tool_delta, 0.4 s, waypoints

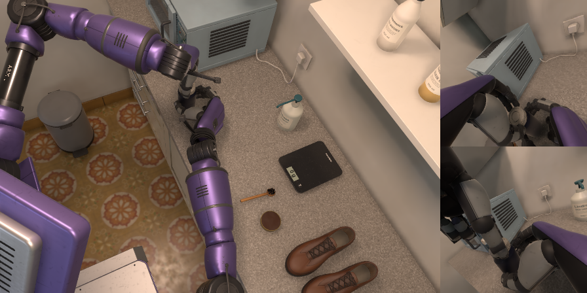R -20 1258 868, -56 47 68, 78 0 63, 65, tips 26 34 218, 41 125 219, 11 124 219, -17 75 98, -39 73 89. L -27 1171 875, -1 100 0, -7 0 -100, 54, tips 27 -38 217, 42 -118 219, 10 -119 218, -18 -72 100, -38 -72 91. Camera 1344, 8 88 46, 100 -8 0

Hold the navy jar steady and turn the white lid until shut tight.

R499500501500500500485t502539491i498479495m499482494r500500499l501499500 L501500505501501555485t503465491i498517495m500517494r500497497l501500499
